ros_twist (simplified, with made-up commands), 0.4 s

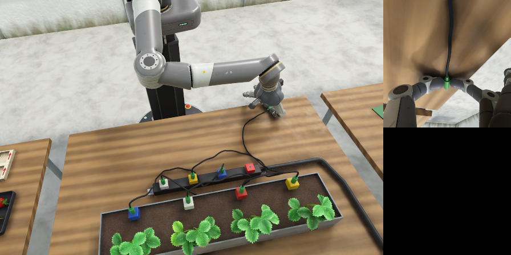R 478 370 825, -13 29 -95, -96 -27 5, 11, tips 0 -19 157, 30 124 157, 0 16 160, -30 122 160. Base. Camera 1091 -137 1621, -61 15 -78, 30 95 -5

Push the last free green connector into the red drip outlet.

twist: {linear: {x: 0.000, y: 0.000, z: 0.000}, angular: {x: 0.00, y: 0.00, z: 0.00}}
gripper: {position: 0.000}
thumb: {thumb_x: 0.000, thumb_y: 0.012, thumb_z: -0.007}
index: {index_x: 0.000, index_y: -0.008, index_z: 0.008}
middle: {middle_x: 0.000, middle_y: -0.027, middle_z: -0.014}
ring: {ring_x: 0.000, ring_y: -0.007, ring_z: 0.006}
cmd_vel: {linear: {x: 0.000, y: 0.000}, angular: {z: 0.000}}
